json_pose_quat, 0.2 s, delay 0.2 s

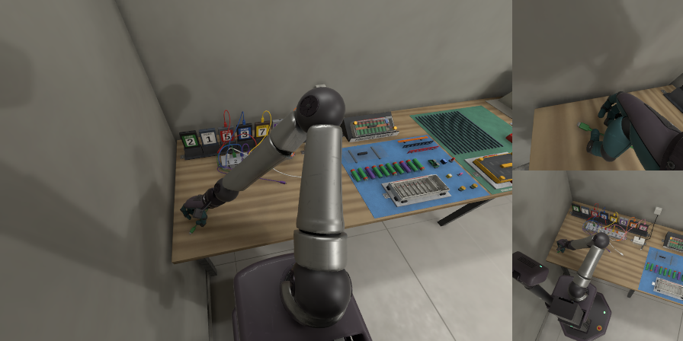R 370 305 37, -27 22 -94, 63 77 0, 13, tips 18 27 107, 17 67 108, 6 43 74, -10 40 66, -21 39 59. Base. Camera 16 140 760, 60 -12 -79, -19 -98 0
{"arm": {"position": [0.370, 0.305, 0.037], "rotation": [0.169, -0.330, -0.927, -0.060], "gripper": 0.013, "thumb": [0.018, 0.027, 0.107], "index": [0.017, 0.067, 0.108], "middle": [0.006, 0.043, 0.074], "ring": [-0.010, 0.040, 0.066], "little": [-0.021, 0.039, 0.059]}, "base": [0.000, 0.000, 0.000]}

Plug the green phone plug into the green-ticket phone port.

{"arm": {"position": [0.360, 0.314, 0.016], "rotation": [0.161, -0.351, -0.920, -0.060], "middle": [0.006, 0.044, 0.074]}}
